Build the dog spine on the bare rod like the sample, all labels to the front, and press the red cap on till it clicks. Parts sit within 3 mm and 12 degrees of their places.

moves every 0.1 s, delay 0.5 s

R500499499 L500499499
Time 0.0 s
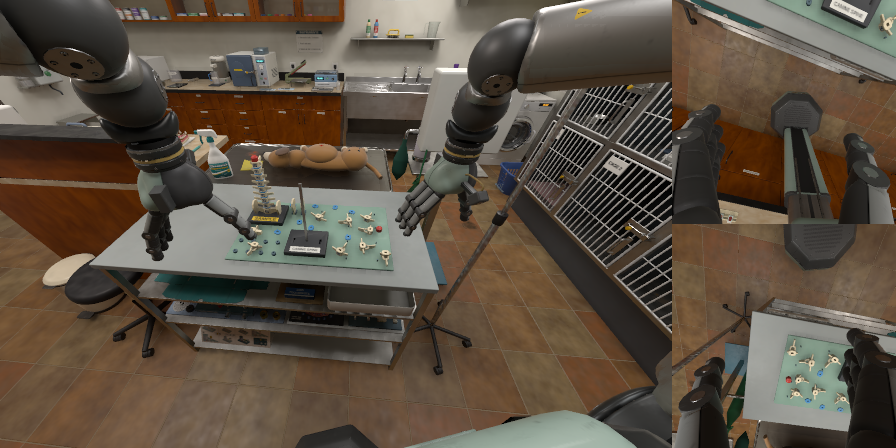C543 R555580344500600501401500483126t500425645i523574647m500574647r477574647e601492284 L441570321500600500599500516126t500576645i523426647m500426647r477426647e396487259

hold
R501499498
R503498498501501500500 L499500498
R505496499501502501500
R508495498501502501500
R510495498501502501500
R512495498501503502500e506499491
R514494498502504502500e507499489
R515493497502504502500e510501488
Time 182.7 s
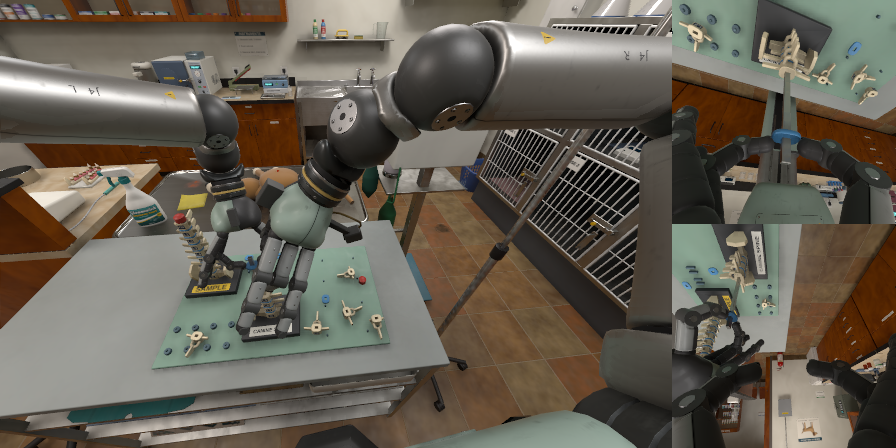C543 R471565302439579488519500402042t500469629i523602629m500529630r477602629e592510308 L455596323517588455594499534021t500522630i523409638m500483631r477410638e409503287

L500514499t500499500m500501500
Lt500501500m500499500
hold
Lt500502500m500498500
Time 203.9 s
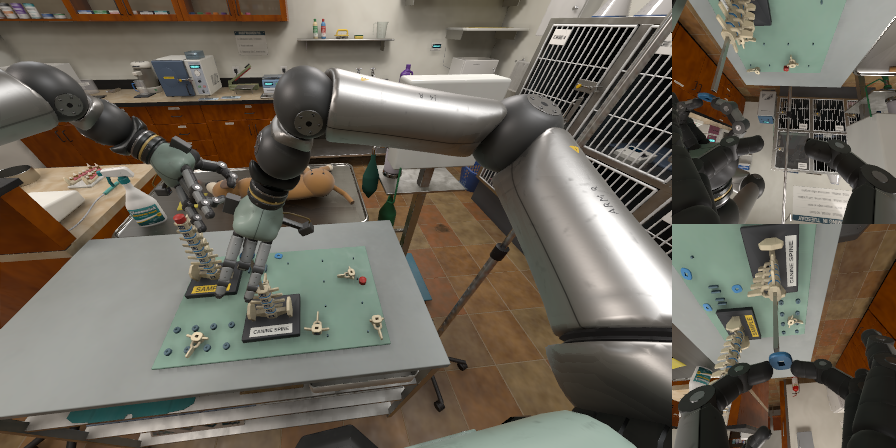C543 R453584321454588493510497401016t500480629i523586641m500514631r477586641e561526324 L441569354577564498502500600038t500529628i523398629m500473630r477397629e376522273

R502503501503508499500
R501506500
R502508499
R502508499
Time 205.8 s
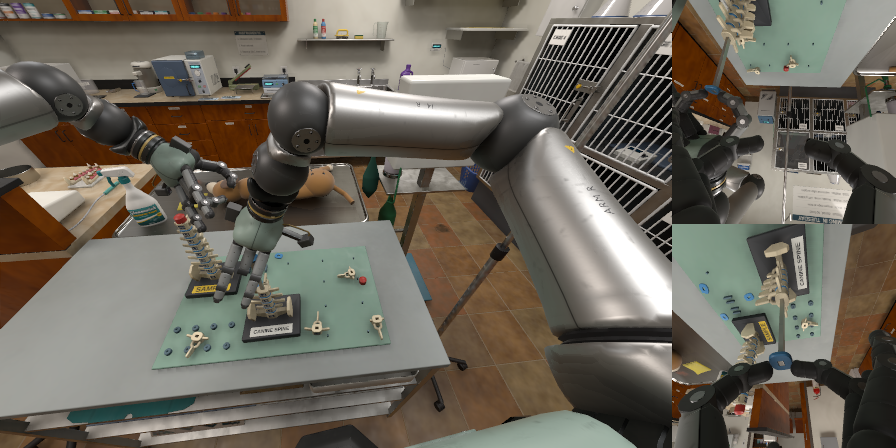C543 R454587322455589505495503400016t500480630i523591638m500514631r477591638e560526324 L441569354577564498502500600038t500529628i523398629m500473630r477397629e376522273

R502545498501500505500
R501533498500500502500t500502499m500497499
R501517498t500501500m500499500
R501505499t500499500m500501500
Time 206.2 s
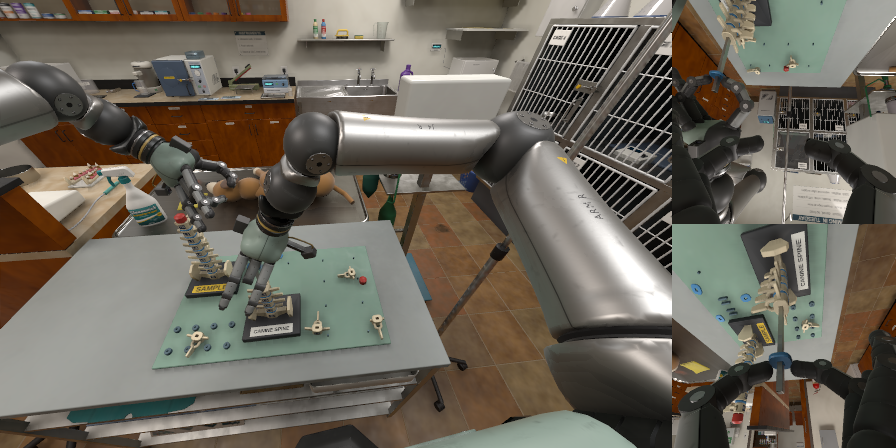C543 R454596322450586505495503400016t500480630i523591638m500514631r477591638e563532326 L442569354577564498502500600038t500529628i523398629m500473630r477397629e377521273

hold
Rt500498500m500502500
Rt500497500i500504497m500505500r500504497
Rt500494499i500508494m500508500r500507494
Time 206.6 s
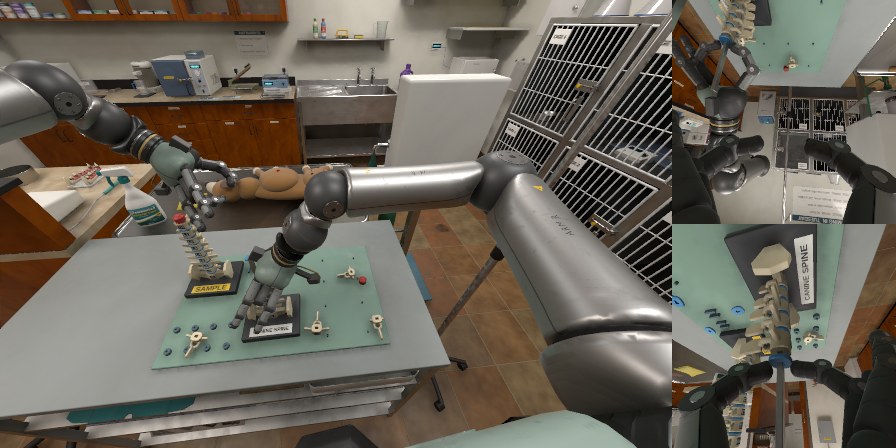C543 R454613322445583506495503400016t500480630i523591638m500514631r477591638e567547327 L441569354577564498502500600038t500529628i523398629m500473630r477397629e376521272

Rt500493500i500509493m500509500r500509493
Rt500496500i500508494r500508494
Rt500498500r500506496
Ri500503497
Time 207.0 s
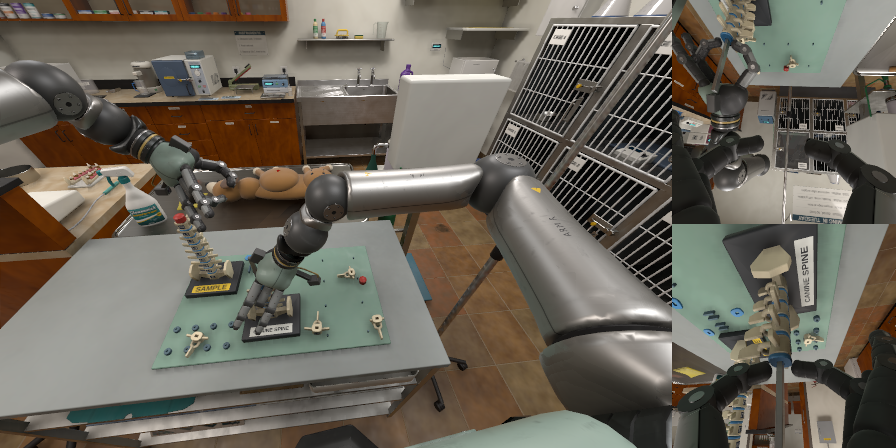C543 R454614322445583506495503400019t500479630i523591638m500515631r477591638e567548327 L441569354577564498502500600038t500529628i523398629m500473630r477397629e376521273

Ri500502499r500501499
hold
Rr500502498
hold
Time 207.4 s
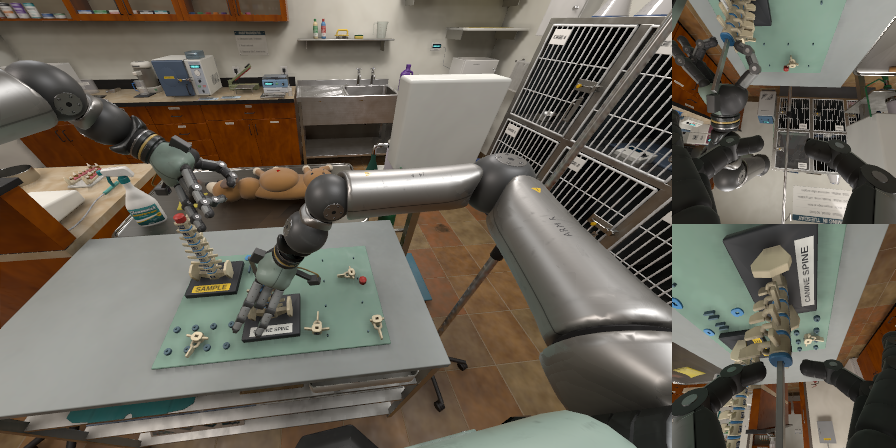C543 R454614322445583506495503400033t500473629i523600631m500524631r477601631e567548327 L441569354577564498502500600038t500529628i523398629m500473630r477397629e376521273

hold
R512489498 L493495504
R524480497500501500500r500503497 L486491509
R529485497499506500500 L486489510
R529497495496512499500t500499500m500502500e519494495 L489491508
R528514493493522497500t500496500m500504500 L493495504
R527530491490531497500 L497498501
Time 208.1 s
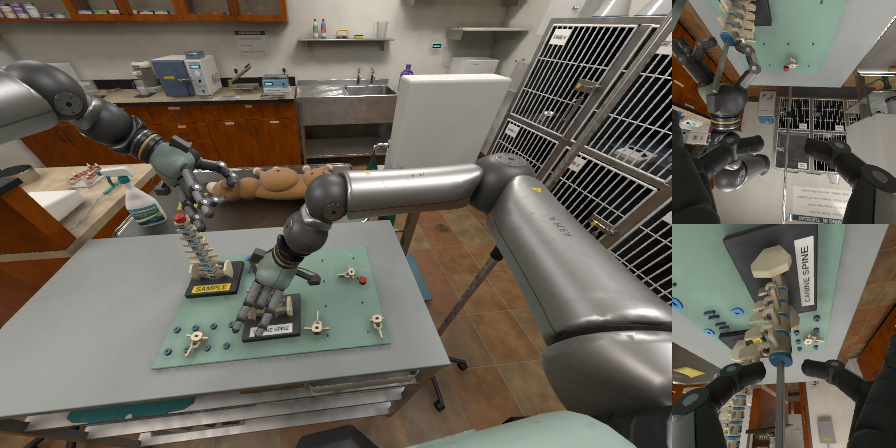C543 R454614322445583506495503400034t500473629i523603629m500525631r477601631e567548327 L441569354577564498502500600038t500529628i523398629m500473630r477397629e376521273

R528541489488537498500
R530544489488539499500
R532546489487539501500
R528543490489535503500e508528496
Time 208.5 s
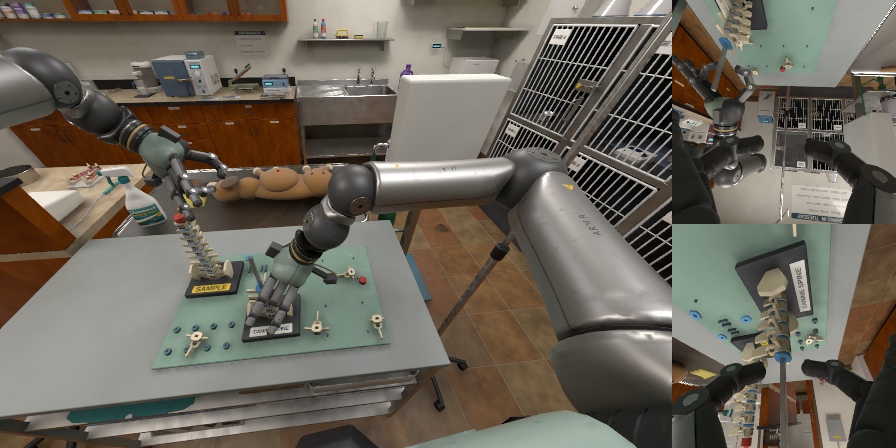C543 R464609321446584508486501401034t500473629i523603629m500525631r477601631e577544325 L435565358577564498502500600038t500529628i523398629m500473630r477397629e381517275

R519538492493523502500
R508528496497510501500
R502515499
R501505499
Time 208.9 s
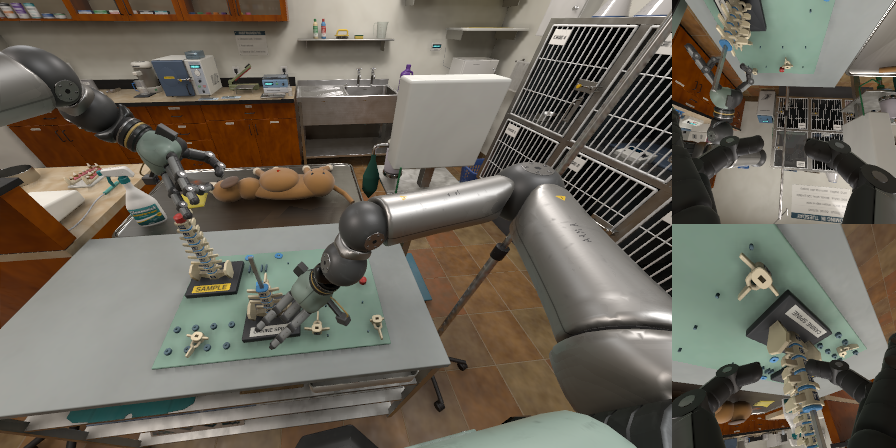C543 R477626317456587520438486423041t500470629i523603629m500528631r477601631e579552325 L434565359577564498502500600038t500529628i523398629m500473630r477397629e382517276

L501499498
hold
hold
hold
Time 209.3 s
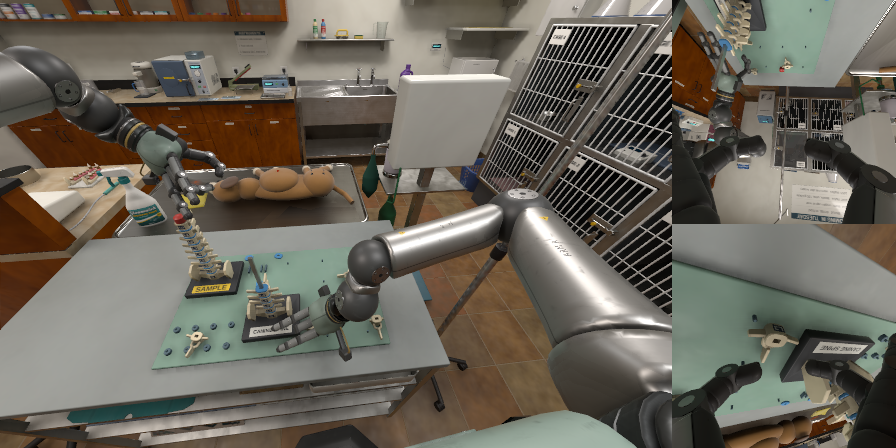C543 R485642315460589524416476452041t500469629i523603629m500529631r477601631e581564323 L434565359577564498502500600038t500529628i523398629m500473630r477397629e381517276

hold
R499498499
hold
hold
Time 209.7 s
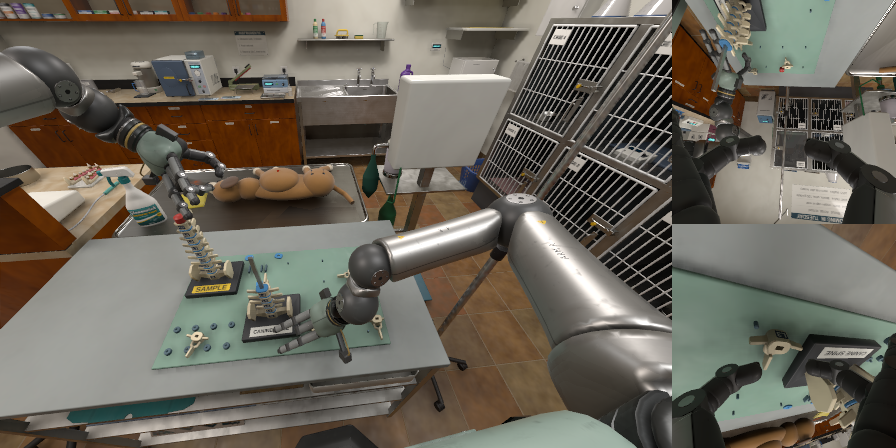C543 R485644315461589524416476452042t500469629i523603629m500529631r477601631e582565323 L434565359577564498502500600038t500529628i523398629m500473630r477397629e381517276

hold
R502509499
R503518499
R503520499
R501517499t500504500m500498500r500502498
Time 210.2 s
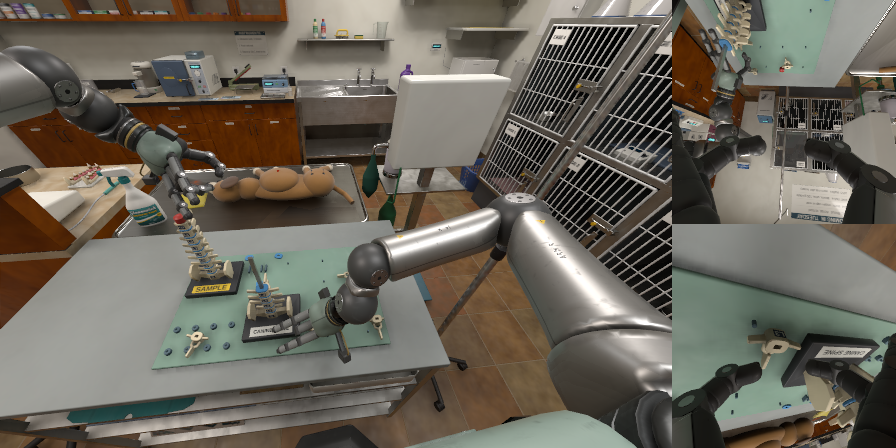C543 R485644315461589524416476452042t500469629i523603629m500529631r477601631e582565323 L434565359577564498502500600038t500529628i523398629m500473630r477397629e381517276

R501511499t500508500m500494500
Rt500511500m500491500
Rt500511500m500489499
Rt500501499i500499501m500498498r500502498
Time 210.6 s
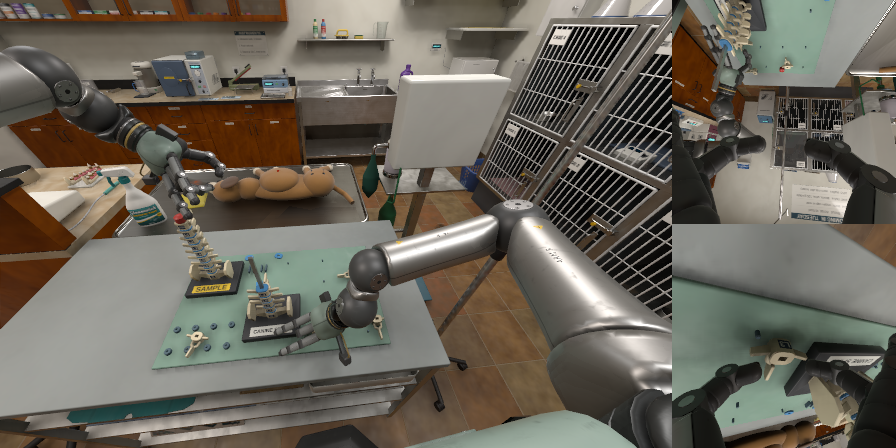C543 R485649315461589524416476452042t500469629i523603629m500529631r477601631e583568323 L434565359577564498502500600038t500529628i523398629m500473630r477397629e381517276

Rt500502498i500496503m500495497r500500499
Rt500503497i500494505m500493496r500496503
Ri500494505m500494497r500494505
Rt500505498i500494505m500493498r500495504
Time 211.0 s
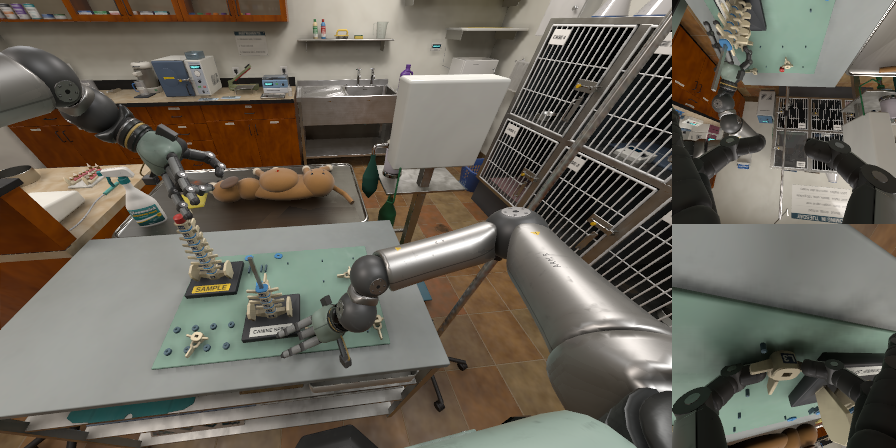C543 R486652315461589525416477452030t500475629i523603629m500523631r477600632e583571322 L434565359577564498502500600038t500529628i523398629m500473630r477397629e381517276

Ri500494505r500496502
Rt500505499i500493505r500497502
R500497499i500493505
R500484499t500506498i500495503r500495503e497487503
